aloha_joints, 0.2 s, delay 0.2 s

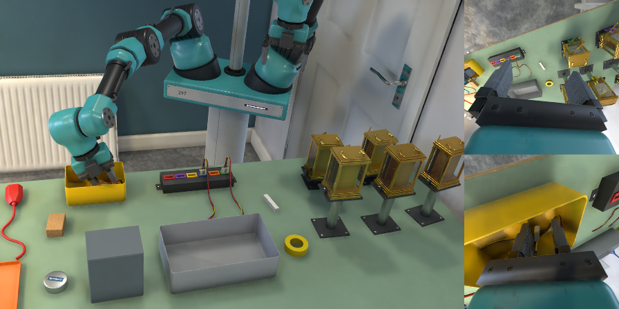R joints -3 76 27 4 83 -25, 835 -174 35, -11 41 -91, -45 79 41, 34. L joints -19 16 103 -20 69 27, 540 217 333, 0 0 -100, 0 100 0, 94. Camera 1830 286 895, -82 -11 -57, -20 97 10
[-0.328, 0.285, 1.793, -0.355, 1.203, 0.480, 1.00, -0.045, 1.322, 0.467, 0.078, 1.456, -0.439, 0.36]

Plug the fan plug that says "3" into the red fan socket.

[-0.327, 0.285, 1.793, -0.355, 1.203, 0.479, 1.00, -0.059, 1.252, 0.574, -0.006, 1.354, -0.426, 0.63]
